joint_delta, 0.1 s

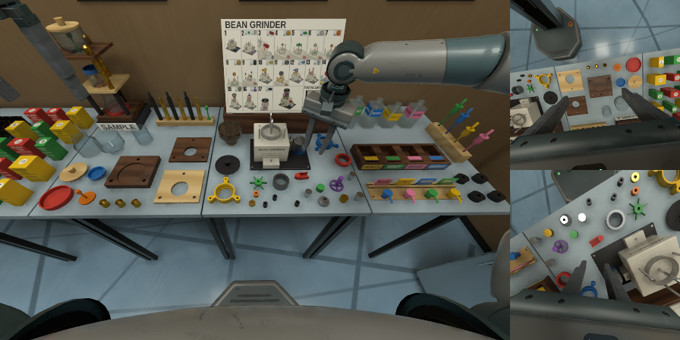R joints 104 42 -105 112 -83 81 -75, 564 -203 110, 1 0 -100, 60 80 1, 42. L joints 130 64 -99 107 -64 111 -134, 478 407 351, 0 0 -100, 0 100 0, 128. Torso joints 677. Base. Camera 130 0 545, 61 -1 -79, -1 -100 0

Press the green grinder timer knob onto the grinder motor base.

R489557482625460483442500 L499500500501499499500500 B500500500
